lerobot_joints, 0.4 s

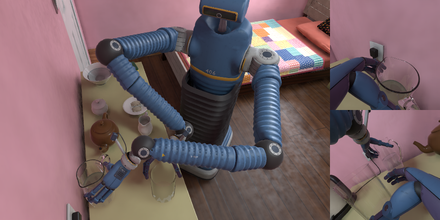R joints 121 12 -130 118 -158 93 33, 762 55 76, 84 48 -25, 50 -87 0, 116, tips 15 -27 139, 23 111 142, 6 111 142, -11 112 137. L joints 92 20 -75 84 50 -55 98, 933 -136 158, 16 -69 -70, -97 -22 0, 116, tips 15 27 139, 23 -111 142, 6 -111 142, -11 -112 137. Torso joints 228. Camera 1159 284 987, -59 -33 -74, -49 87 0
{"right_j1.pos": 120.5, "right_j2.pos": 12.5, "right_j3.pos": -130.2, "right_j4.pos": 118.0, "right_j5.pos": -157.6, "right_j6.pos": 93.3, "right_j7.pos": 33.2, "right_grip.pos": 100, "right_thumb_x.pos": 15.0, "right_thumb_y.pos": -27.0, "right_thumb_z.pos": 138.7, "right_index_x.pos": 23.0, "right_index_y.pos": 110.7, "right_index_z.pos": 142.2, "right_middle_x.pos": 6.0, "right_middle_y.pos": 111.0, "right_middle_z.pos": 142.1, "right_ring_x.pos": -10.5, "right_ring_y.pos": 111.5, "right_ring_z.pos": 137.5, "left_j1.pos": 91.9, "left_j2.pos": 20.3, "left_j3.pos": -74.6, "left_j4.pos": 83.9, "left_j5.pos": 49.8, "left_j6.pos": -55.0, "left_j7.pos": 97.6, "left_grip.pos": 100, "left_thumb_x.pos": 15.1, "left_thumb_y.pos": 26.8, "left_thumb_z.pos": 138.8, "left_index_x.pos": 23.1, "left_index_y.pos": -110.9, "left_index_z.pos": 142.2, "left_middle_x.pos": 6.0, "left_middle_y.pos": -110.9, "left_middle_z.pos": 142.1, "left_ring_x.pos": -10.5, "left_ring_y.pos": -111.5, "left_ring_z.pos": 137.4, "t1.pos": 228.2}

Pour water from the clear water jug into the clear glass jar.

{"right_j1.pos": 117.8, "right_j2.pos": 10.5, "right_j3.pos": -128.7, "right_j4.pos": 111.6, "right_j5.pos": -158.3, "right_j6.pos": 90.9, "right_j7.pos": 30.9, "right_grip.pos": 100, "right_thumb_x.pos": 15.0, "right_thumb_y.pos": -27.0, "right_thumb_z.pos": 138.7, "right_index_x.pos": 23.1, "right_index_y.pos": 110.7, "right_index_z.pos": 142.2, "right_middle_x.pos": 6.1, "right_middle_y.pos": 110.9, "right_middle_z.pos": 142.1, "right_ring_x.pos": -10.6, "right_ring_y.pos": 111.5, "right_ring_z.pos": 137.5, "left_j1.pos": 90.7, "left_j2.pos": 18.4, "left_j3.pos": -75.1, "left_j4.pos": 82.6, "left_j5.pos": 47.4, "left_j6.pos": -54.4, "left_j7.pos": 99.0, "left_grip.pos": 100, "left_thumb_x.pos": 15.1, "left_thumb_y.pos": 26.8, "left_thumb_z.pos": 138.8, "left_index_x.pos": 23.1, "left_index_y.pos": -110.9, "left_index_z.pos": 142.2, "left_middle_x.pos": 6.0, "left_middle_y.pos": -110.8, "left_middle_z.pos": 142.1, "left_ring_x.pos": -10.5, "left_ring_y.pos": -111.5, "left_ring_z.pos": 137.5, "t1.pos": 227.6}
